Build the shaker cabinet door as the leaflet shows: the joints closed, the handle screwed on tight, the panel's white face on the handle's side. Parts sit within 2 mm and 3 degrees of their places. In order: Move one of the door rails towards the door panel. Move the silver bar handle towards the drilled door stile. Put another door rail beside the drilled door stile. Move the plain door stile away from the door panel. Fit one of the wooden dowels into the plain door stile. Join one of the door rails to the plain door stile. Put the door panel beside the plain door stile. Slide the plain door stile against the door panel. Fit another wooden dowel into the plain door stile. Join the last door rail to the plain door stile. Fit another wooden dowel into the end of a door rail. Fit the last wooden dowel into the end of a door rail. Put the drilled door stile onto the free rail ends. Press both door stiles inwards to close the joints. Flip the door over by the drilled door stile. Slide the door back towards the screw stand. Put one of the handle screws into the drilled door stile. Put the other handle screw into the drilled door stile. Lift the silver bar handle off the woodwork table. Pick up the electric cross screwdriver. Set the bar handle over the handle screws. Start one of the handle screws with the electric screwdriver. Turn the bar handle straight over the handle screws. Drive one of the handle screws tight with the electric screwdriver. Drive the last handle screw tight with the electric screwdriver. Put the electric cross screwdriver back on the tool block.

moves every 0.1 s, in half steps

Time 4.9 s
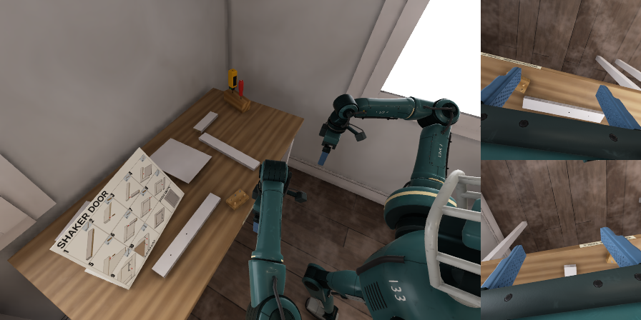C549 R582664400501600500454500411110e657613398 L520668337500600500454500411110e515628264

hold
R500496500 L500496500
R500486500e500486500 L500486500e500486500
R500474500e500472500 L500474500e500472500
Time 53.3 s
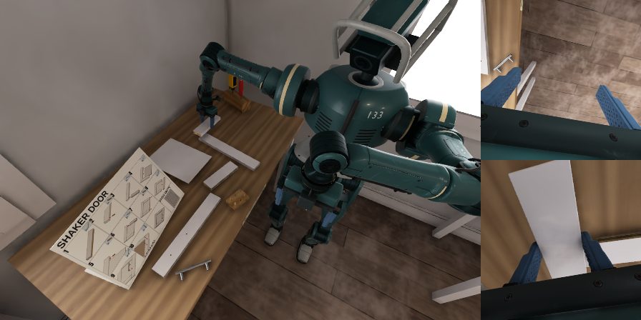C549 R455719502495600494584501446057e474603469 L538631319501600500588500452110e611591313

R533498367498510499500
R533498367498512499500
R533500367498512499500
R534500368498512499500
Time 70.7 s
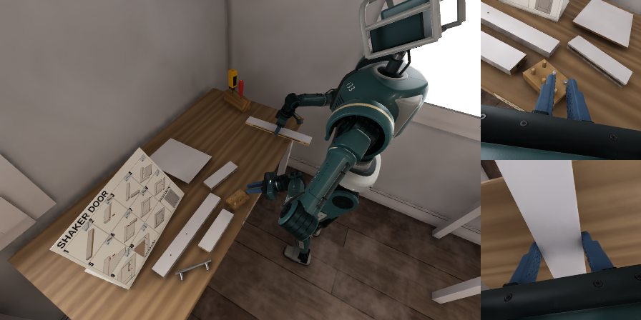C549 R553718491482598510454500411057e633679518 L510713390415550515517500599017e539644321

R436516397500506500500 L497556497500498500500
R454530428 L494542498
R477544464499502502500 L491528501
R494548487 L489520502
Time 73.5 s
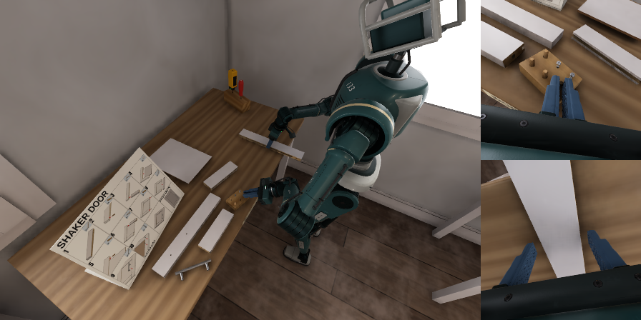C549 R545724478481598510452500413074e621683506 L506722391414550514516500599006e539649324

R480444518499468504460 L500456504501498496500
R467454530497450507460 L497458531508490484500
R457466542497436509468 L495468564516480468500
R450482549496430511500 L495486600523468451500
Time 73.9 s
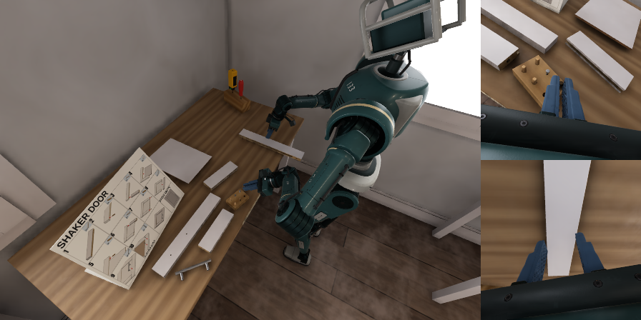C549 R539714484475597501484497401038e618677516 L506714397420559511508493599006e537647325

R446492553496430511500 L496500626528462438500e452546589
R446498553498428512500 L497506640531458433500e451546608
R447498551498428512500 L501506639532458431500
R449500551497428509500 L503504640534458432500
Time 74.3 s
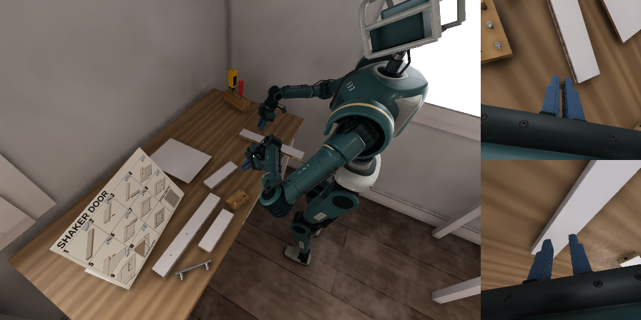C549 R527714495470594484535496407024e615668524 L505714425452587507471477593006e528657346

R451504552497428509500 L504500644534458432500
R451510550498428512500 L503498646534458432500
R455516547498430512500 L502498648535458430500
R466516534498446510500 L501504646534458432500
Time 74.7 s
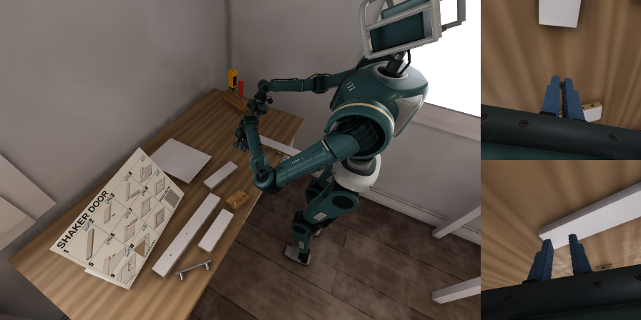C549 R517716506476592468577498436024e605661525 L505714456496597522433481572006e525663371

R478512524500464506500 L500508639533460435500
R491506512499482504500 L500510609525468450500
R499502504499494502500 L497508571516478468500
L498506533508488484500
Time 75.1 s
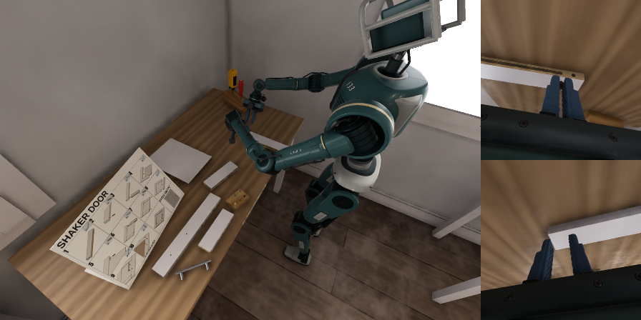C549 R514717509479590463587500450024e600659523 L505715480524588541414500552006e528665391

hold
hold
L499502497
hold
